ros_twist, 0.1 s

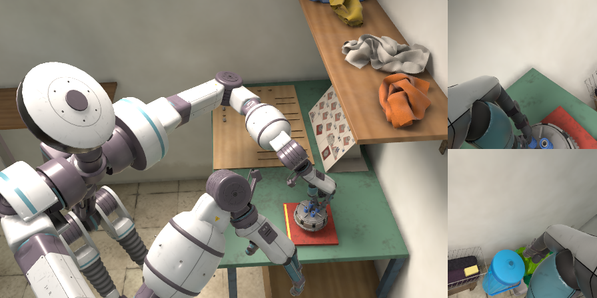R 686 100 458, 0 1 -100, 100 0 0, 119, tips 21 -14 152, 30 130 154, 6 130 155. L 560 582 130, 1 -1 -100, -84 -54 0, 0, tips 15 -48 153, 31 -67 156, 9 -55 88. Base. Camera 959 -336 1351, -50 52 -69, 75 66 -4

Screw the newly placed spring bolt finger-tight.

right_twist: {linear: {x: 0.000, y: 0.000, z: 0.000}, angular: {x: 0.00, y: 0.00, z: 0.00}}
right_gripper: {position: 0.119}
right_thumb: {thumb_x: 0.000, thumb_y: 0.000, thumb_z: 0.000}
right_index: {index_x: 0.000, index_y: 0.000, index_z: 0.000}
right_middle: {middle_x: 0.000, middle_y: 0.000, middle_z: 0.000}
left_twist: {linear: {x: 0.000, y: 0.000, z: 0.000}, angular: {x: 0.00, y: 0.00, z: 0.00}}
left_gripper: {position: 0.000}
left_thumb: {thumb_x: -0.074, thumb_y: 0.104, thumb_z: 0.022}
left_index: {index_x: 0.043, index_y: -0.090, index_z: 0.028}
left_middle: {middle_x: 0.000, middle_y: 0.000, middle_z: 0.000}
cmd_vel: {linear: {x: 0.000, y: 0.000}, angular: {z: 0.00}}
